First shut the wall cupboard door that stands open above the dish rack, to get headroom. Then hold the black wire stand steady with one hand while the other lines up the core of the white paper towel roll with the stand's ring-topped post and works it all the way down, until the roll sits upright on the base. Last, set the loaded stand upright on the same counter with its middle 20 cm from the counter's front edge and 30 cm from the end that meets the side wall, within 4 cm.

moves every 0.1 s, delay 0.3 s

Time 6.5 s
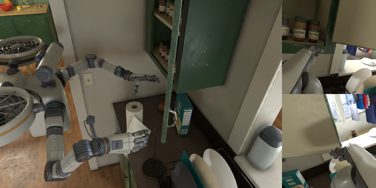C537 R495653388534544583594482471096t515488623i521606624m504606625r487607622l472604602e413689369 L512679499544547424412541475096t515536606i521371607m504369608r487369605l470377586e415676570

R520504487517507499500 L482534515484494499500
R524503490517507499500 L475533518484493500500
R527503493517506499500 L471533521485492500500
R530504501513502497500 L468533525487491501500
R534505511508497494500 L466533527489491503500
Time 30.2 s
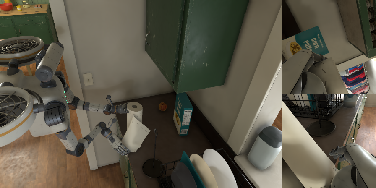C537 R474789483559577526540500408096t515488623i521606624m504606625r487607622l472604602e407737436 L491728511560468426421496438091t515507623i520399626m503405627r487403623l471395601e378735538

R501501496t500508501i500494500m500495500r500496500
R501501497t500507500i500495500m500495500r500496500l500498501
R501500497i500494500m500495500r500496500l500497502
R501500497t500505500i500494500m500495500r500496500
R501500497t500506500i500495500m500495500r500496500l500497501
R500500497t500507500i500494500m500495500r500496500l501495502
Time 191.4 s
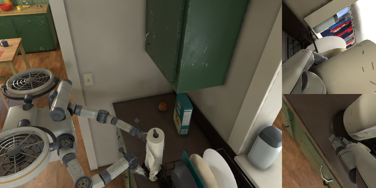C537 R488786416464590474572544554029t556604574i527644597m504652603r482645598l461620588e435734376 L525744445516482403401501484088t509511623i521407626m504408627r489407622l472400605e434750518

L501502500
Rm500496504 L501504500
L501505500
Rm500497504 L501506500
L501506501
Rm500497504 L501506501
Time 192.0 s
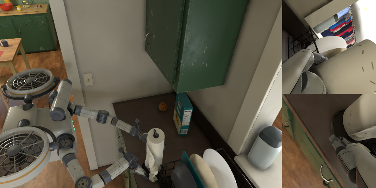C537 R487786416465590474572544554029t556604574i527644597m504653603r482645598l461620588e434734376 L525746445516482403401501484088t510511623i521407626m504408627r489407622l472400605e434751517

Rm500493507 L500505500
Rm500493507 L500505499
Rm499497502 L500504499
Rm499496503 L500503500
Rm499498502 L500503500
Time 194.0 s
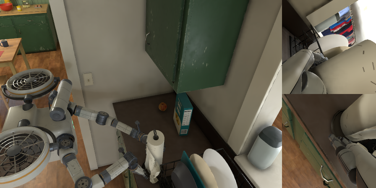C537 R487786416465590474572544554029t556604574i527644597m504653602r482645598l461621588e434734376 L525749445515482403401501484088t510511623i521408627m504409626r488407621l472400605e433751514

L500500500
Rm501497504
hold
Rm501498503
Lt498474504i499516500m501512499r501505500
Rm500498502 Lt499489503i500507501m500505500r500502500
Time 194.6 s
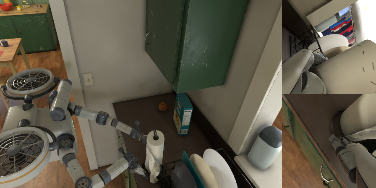C537 R487786416465590474572544554029t556604574i527644597m504653602r482645598l461621588e434734376 L525749445515482403401501484088t510511623i521408627m504409626r488407621l472400605e433751514

R500501500m500499502 Lt500501500i500499500m500499500r500499500l500499500
Lt500502498i500497500m500497500r500497500l500498499
Lt500504498i500499501m500496500r500496500l500496498
Rm500497503 Lt501509495i500482494m500482496r500479495l500489493
Rm500496504 Lt506521485i500476488m500474490r499471489l499484488
Rm500497503 Lt503518486i500479489m500475488r499477490
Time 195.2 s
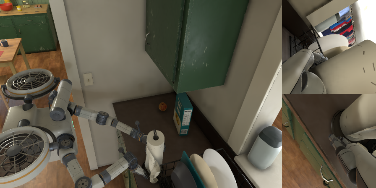C537 R487786416465590474572544554030t556604574i527644597m504654602r482645598l461621588e434734376 L525749445515482403401501484095t510515621i521405627m504406626r488405621l473400605e433751514

Rm500498501 Lt500509494i500490493m500486491r499489493
Lt500505497i500493495r500496497
Li500496497l499496496
Li500496497
Rm500499502
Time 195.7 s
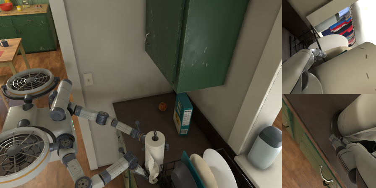C537 R487786416465590474572544554029t556604574i527644597m504653602r482645598l460621588e434734376 L525749445515482403401501484096t513533610i521381616m504377614r487376611l472385594e433751514

Ll499496497
hold
Rm500498503 L500501502l499496496
L499501504
L498501505l500499499
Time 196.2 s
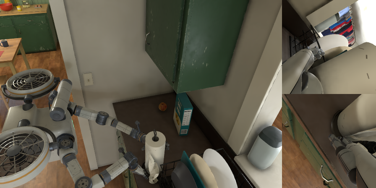C537 R487786416465590474572544554030t556604574i527644597m504653602r482645598l460621588e434734376 L525749445515482403401501484096t515532611i521376612m504376614r488375610l471382592e433751514

L497501505500500501500
Rm500497503 L496501505t500499501
L496500505t500498501e500501513
R499496499m500498502 L498491503502499500500e502494514
R497489497m500499501 L499477501505498501500
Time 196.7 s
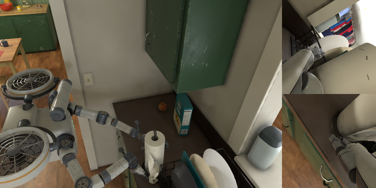C537 R487786416465590474572544554029t556604574i527644597m504653603r482645598l460621588e434734376 L524750447516482403401500484096t515532611i521376612m504376614r488375610l471379589e433753519

R491484493 L498462500508497503500
R486483490m500501498 L498451500510495504500
R482484486 L498446498511495504500
R480484484l500499500 L498447497512495504500
R478484483m500501499 L499457495514493504500
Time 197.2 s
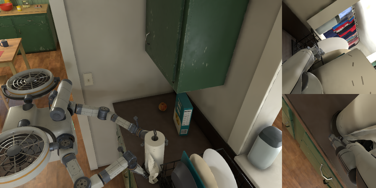C537 R485781414464590473572544554029t556604574i527644597m504652604r482645598l460621588e431733374 L523738448520491402402499480096t515531612i521376612m504376614r488375610l471379589e435744529

R478484484l500502497 L498472492515493505500e497451490
R481486486l499504495 L498480490515493505500e495458484
R485489488 L498482490515493505500e494466480
R490493492 L498482490515493505500e494475476
L498485490514493505500e494482473
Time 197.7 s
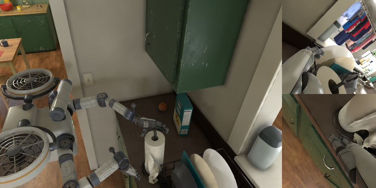C537 R475773407465590474572544554029t556604574i527644597m504653602r482645598l461619591e421730369 L523718447531514406405497469096t515531612i521376612m504376614r488375610l471379589e436720529

L498488491512495504500
L499491494508497503500
L499495497505498502500
hold
hold
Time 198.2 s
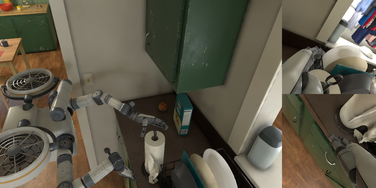C537 R470770404464590474572544554029t556604574i527644597m504653602r482645598l461620589e417729367 L522710442539542418410499456096t515531612i521376612m504376614r488375610l471379589e432706514

L501500500
hold
hold
Lt496499501i501505504m500504505r498504505l494501501
Lt489492505m500506505r499506505l498508508
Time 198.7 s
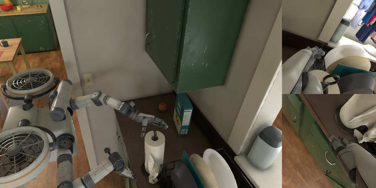C537 R470770404464590474572544554029t556604574i527644597m504653602r482645598l461620589e417729367 L522709442540545420411499455096t515531612i521376612m504376614r488375610l471379589e432705513

Lt491483509i501513506m500512504r499513506l499505505
Lt492483508i501513506m499513504r498513505l499507506
Lt492479506i501513505m499512503r498513505l496511508
Lt495476505i500513504m499510503r499513504l496511508
Lt498480503i499513503m500510503r501513503l499511507
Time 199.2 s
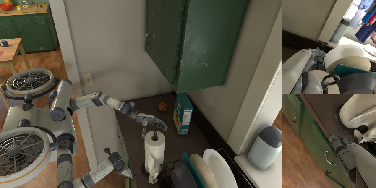C537 R470770404464590474572544554029t556604574i527644597m504653602r482645598l461620589e417729367 L522709442540544420411499455096t505517620i522388619m504388619r486387617l468387596e432706513

Li499513502m500510502r501513502l502511505
Lt501494500i499512502m500510502r501513501l503511505
Lt502493500i500511502m500510502r501513501l503511504
Lt502490500i500510502m500509502r501513500l503509503
Lt503488499i500510501m501509501r501511500l501504501
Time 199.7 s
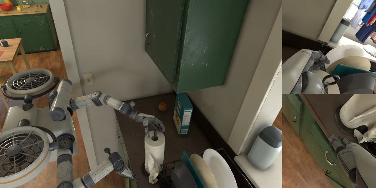C537 R470770404464590474572544554029t556604574i527644597m504653602r482645598l461620589e417729367 L522709442540544420411499455070t500491624i522408624m503404624r486407621l467406607e432706513

Lt513510500i499505500m501505500r501504500l504504499
L500501499t513509500i499504500m501505500r501505500
L501502498t510497500i499505500m500505500r500505500l502503499
Lt503498500i500505500m500505500r500505500l500505500
Lt501496500i500506500m500505500r500505500l500506500
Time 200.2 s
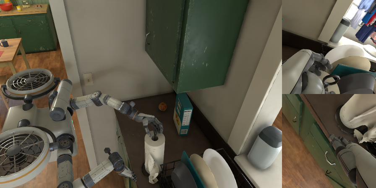C537 R470770404464590474572544554029t556604574i527644597m504653602r482645598l461620589e417729367 L522709442540544420411499455057t512490625i521420626m504415625r487421622l472416609e432706513

L500500500t500496500i500506500m500505500r500505500l500506500
Li500506500m500505500r500505500l500506500
Li500506500m500505500r500505500l500506500
Lt500495500i500506500m500505500r500505500l500506500
Lt500495500i500506500m500505500r500505500l500506500
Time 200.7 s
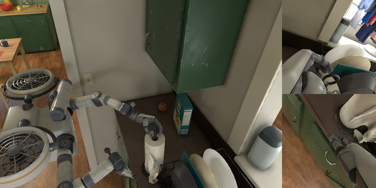C537 R470770404464590474572544554029t556604574i527644597m504653602r482645598l461620589e417729367 L523710441540544420411499455043t515483625i521428626m504423625r487429622l472423609e432706512

Lt500495500i500506500m500505500r500505500l500505500
Lt500494500i500506500m500505500r500505500l500505500
Lt500494500i500507500m500505500r500505500l500505500
Lt500494500i500507500m500505500r500505500l500505500
Lt500494500i500507500m500505500r500505500l500505500
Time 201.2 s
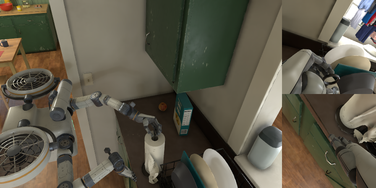C537 R470770404464590474572544554029t556604574i527644597m504653602r482645598l461620589e417729367 L523710441540544420411499455026t515476625i521438626m504431625r487437622l472433609e432706512

Lt500494500i500507500m500505500r500505500l500505500
Lt500494500m500505500r500506500l500505500
Lt500494500m500505500r500506500l500505500
Lt500494500m500505500l500505500
Lt500494500m500505500l500505500
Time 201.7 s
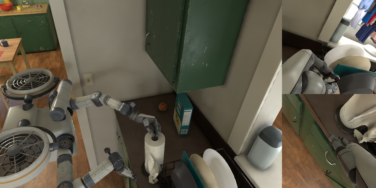C537 R470770404464590474572544554029t556604574i527644597m504653602r482645598l461620589e417729367 L523710441540544420411499455009t515467625i521448626m504438625r487444622l472440609e432706512

Lt500499500m500505500
Lm500506500
R500500500 Lt500489496i500505498m500502498r500504500l500504500
Lt501487496i500506498m500501498l500504500
Lt501487496i499506498m500501498
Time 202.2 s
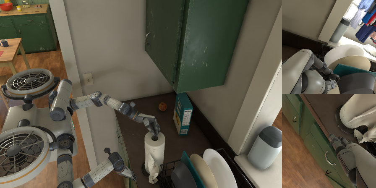C537 R470770404464590474572544554029t556604574i527644597m504653602r482645598l461620589e417729367 L523710441540544420411499455000t515463625i521449626m504445626r487449622l472447609e432706512

Lt501488496m500502499r501503499
Lt501488496i499508497r501503498
Lt501487496m500503499
Lt501486495i499509497
Lt501485494
Lt502484494i499510496
Lt502482493m500503498
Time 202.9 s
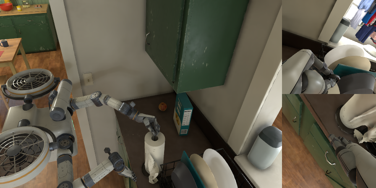C537 R470769404464590474572544554029t556604574i527644597m504653602r482645598l461620589e417729367 L523710441540544420411499455000t515458624i521450626m504446625r487451622l472451609e432706513

L500500499t502481492i499511495m501504498
L500495499t502479491i498511495m501504498
L500491499t502478491i498512495
L500487501t503477491m500504499
L500485503t504478491i497513494r501503498
L498482506m500504498r501504498
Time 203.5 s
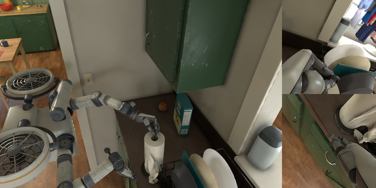C537 R470770404464590474572544554029t556604574i527644597m504653602r482645598l461620589e417729367 L523708441540545420411499455000t513456624i523451625m505448624r487452622l472451609e431705512

L497481507t506479490i495511494m500506497
L497482507
L497487506t507479490i496511495
L498493503t509478489i499513494r501504498
Lt510477488i500514493m501508496
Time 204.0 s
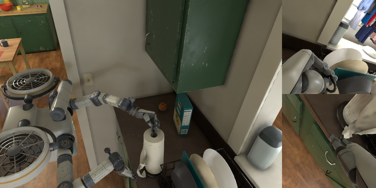C537 R470770404464590474572544554029t556604574i527644597m504653602r482645598l461620589e417729367 L522702443540545420411499455000t511452622i522454624m504446625r488453621l472451609e431704511

Lt511476487i499516492
Lt510475487m501509496
Lt510474487r501504498
L499498501t510475487
hold
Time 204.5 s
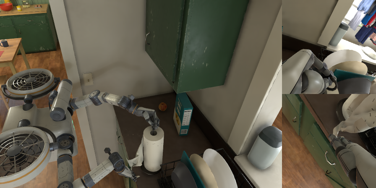C537 R470770404464590474572544554029t556604574i527644597m504653602r482645598l461620589e417729367 L522700444540545420411499455000t511452622i521455624m503446625r488453621l472451609e430702511

L499497502
Lt510475487
Lt511475487
hold
hold
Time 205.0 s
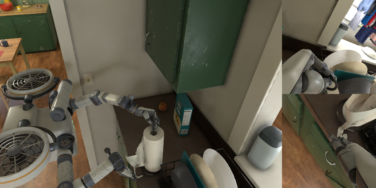C537 R470770404464590474572544554029t556604574i527644597m504653602r482645598l461620589e417729367 L522699444540544420411499455000t511452622i522454624m503446625r488453621l472451609e430702511

hold
hold
hold
hold
hold
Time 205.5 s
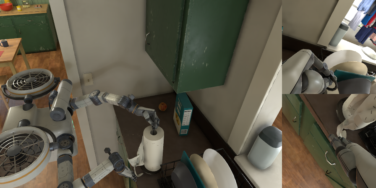C537 R470770404464590474572544554029t556604574i527644597m504653602r482645598l461620589e417729367 L522699444540544420411499455000t512452622i522454624m503447625r488453621l472451609e430702511

Lt512475486i497515492
hold
hold
Lt512475487
hold
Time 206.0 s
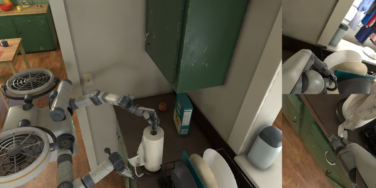C537 R470770404464590474572544554029t556604574i527644597m504653602r482645598l461620589e417729367 L522699444540544420411499455000t512452622i521455624m503447625r488453621l472451609e430702511

hold
hold
hold
hold
Lt513475486
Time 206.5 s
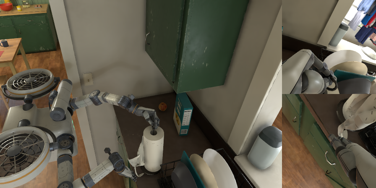C537 R470770404464590474572544554029t556604574i527644597m504653602r482645598l461620589e417729367 L522699444540544420411499455000t512452622i521455624m503447625r488453621l472451609e430702511

hold
hold
hold
hold
hold
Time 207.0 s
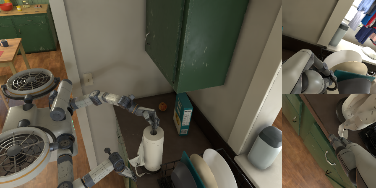C537 R470770404464590474572544554029t556604574i527644597m504653602r482645598l461620589e417729367 L522699444540545420411499455000t512452622i521455624m503447625r488453621l472451609e430702511

hold
Lt514475487
hold
hold
hold
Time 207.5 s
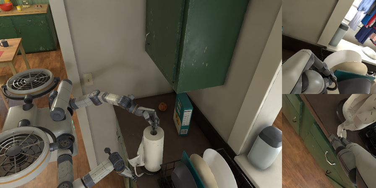C537 R470770404464590474572544554029t556604574i527644597m504653602r482645598l461620589e417729367 L522699444540544420411499455000t512452622i521455624m503447625r488453621l472451609e430702511

hold
hold
hold
L498498502
L498498504t515475486
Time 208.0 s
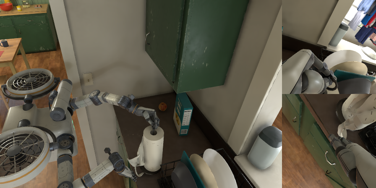C537 R470770404464590474572544554029t556604574i527644597m504653602r482645598l461620589e417729367 L522699444540544420411499455000t512452622i521455624m503447625r488453621l472451609e430702511

L499498509
L498499512
L498498518500499500500
L497498522500498500500
L497498527500497500500e497493526
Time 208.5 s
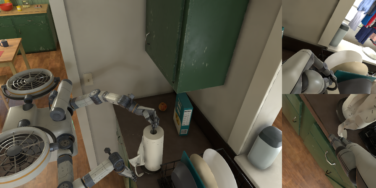C537 R470770404464590474572544554029t556604574i527644597m504653602r482645598l461620589e417729367 L522699447540544420411499455000t512452622i521455624m503447625r488453621l472451609e430702515

L496499531500495501500
L495498535500494501500
L494498539500492500500
L493498543500491500500
L492498547500489500500t516475486e486492532
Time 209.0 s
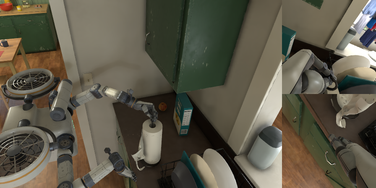C537 R470770404464590474572544554029t556604574i527644597m504653602r482645598l461620589e417729367 L521700462546545423414499448000t512452622i521455624m503447625r488453621l472451609e429700530

L491499549500487500500e484491530
L491499549500486501500e484493527
L491499549500484501500e484495523
L490499549500483500500e484495521
L489499548500483500500e485495518
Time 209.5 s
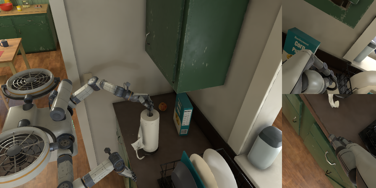C537 R470770404464590474572544554029t556604574i527644597m504653602r482645598l461620589e417729367 L517700488562544435428499431000t512452622i521454624m503447625r488453621l472451609e421696547

L490498548500482501500e486495515
L491499547500482501500e488496512
L491499545500483501500e489497511
L491501543500484500500e490499510
L491501541500485500500t517475486e491500509
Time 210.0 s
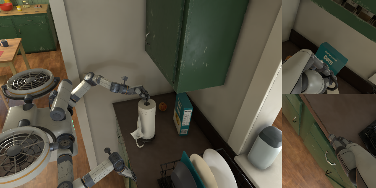C537 R470770404464590474572544554029t556604574i527644597m504653602r482645598l461620589e417729367 L514700512578544456451499413000t512452622i521454624m503447625r488453621l472451609e415695555

L492502537500487500500e492500509
L493503534500488501500e493501508
L493505530500490501500e494502508
L494505527500492500500e495503508
L495505522500493500500e496504507
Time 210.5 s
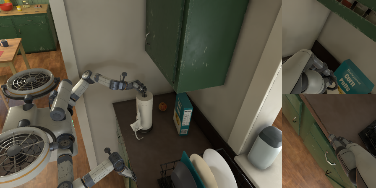C537 R470770404464590474572544554029t556604574i527644597m504653602r482645598l461620589e417729367 L509702537587545480478499402000t512452622i521454624m503447625r488453621l472451609e409694562

L496506518499494500500e496503505
L496507513499496500500
L496505510
L497505507500499500500
L498504505
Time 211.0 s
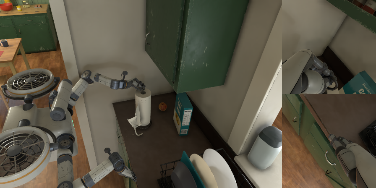C537 R470770404464590474572544554029t556604574i527644597m504653602r482645598l461620589e417729367 L507706549589544491490499400000t512452622i521454624m503447625r488453621l472451609e407697565

L498503503
L498504502
L499505502t517475486
L500505502r500502499
hold
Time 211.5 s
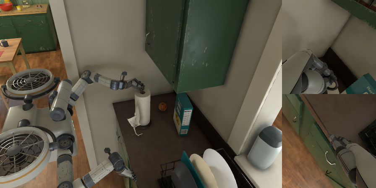C537 R470770404464590474572544554029t556604574i527644597m504653602r482645598l461620589e417729367 L506708551589544492491499400000t513452622i521454624m503447625r488454621l472451609e406698567

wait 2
L500504501t511485493i498509496m501505498r500501500
L499502500t502497499i500502499m500501499r501500500
Lt500502500i501499500m500498500r500498500l500498500
Lt501504500i501496500m500497499r500497499l500496500
L499501500t502509501i501490501m500493500r499489500l500491500
L498500500t503525502i501474501m499481501r499475501l500477500
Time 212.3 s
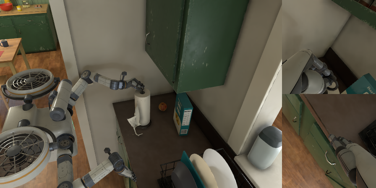C537 R470770404464590474572544554029t556604574i527644597m504653602r482645598l461620589e417729367 L506708551589544492491499400000t511452622i521454624m503446625r488455620l472451609e405698567

L497499501t503534503i501463503m500477501r499470502l499473501
L496498501t503540500i499468501m501474500r500468502l499470500
L496497500t501525500i499477500m502484500r501480501l500480499
L497498500i499489499m501487499r501486500l502489498
L497498500l501494498
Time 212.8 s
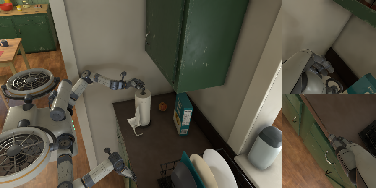C537 R470770404464590474572544554029t556604574i527644597m504653602r482645598l461620589e417729367 L505708552589544492491499400041t514480625i523424626m502424626r487427622l472424610e405698567

L496498500m500496500r500496499
L495498500
L496498500
L496498501
L495498501
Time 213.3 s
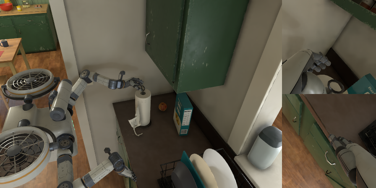C537 R470770404464590474572544554029t556604574i527644597m504653602r482645598l461620589e417729367 L503707552589544492491499400076t515499624i521408625m504407625r488408621l472406608e403698569

L494497501
L494497500
hold
L499499500
hold
